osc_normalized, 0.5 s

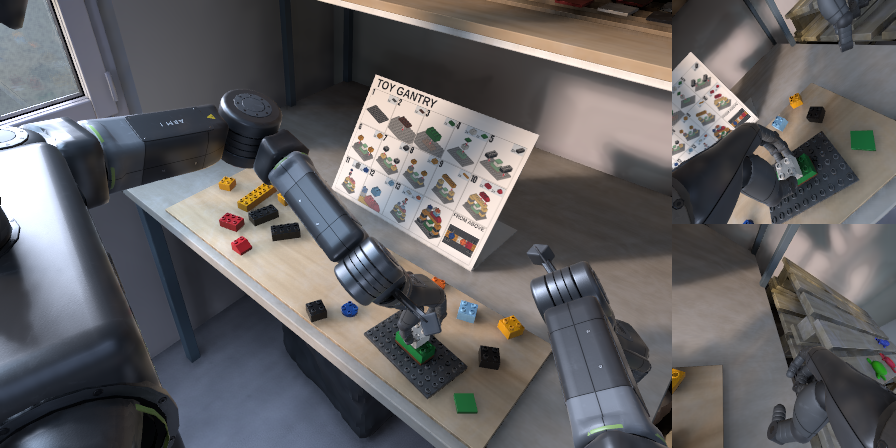R 618 -214 89, 1 0 -100, 89 -45 1, 26, tips 16 18 106, 16 75 107, 6 44 74, -10 40 66, -22 39 60. L 466 -3 65, 1 0 -100, -100 -6 -1, 26, tips 15 -27 124, 24 -68 125, 6 -68 125, -10 -42 56, -22 -42 51. Base. Camera 73 -343 705, 43 64 -63, 83 -56 0

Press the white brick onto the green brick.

[0.000, 0.000, 0.000, 0.000, 0.000, 0.000, 0.45, 0.000, 0.000, 0.000, 0.000, 0.000, 0.000, 0.000, 0.000, 0.000, 0.000, 0.000, 0.000, 0.000, 0.000, 0.000, -0.007, 0.002, -0.070, 0.000, 0.000, 0.000, 0.77, 0.000, 0.000, 0.000, 0.000, 0.000, 0.000, 0.000, 0.000, 0.000, 0.000, 0.000, 0.000, 0.000, 0.000, 0.000, 0.000, 0.000, 0.000]
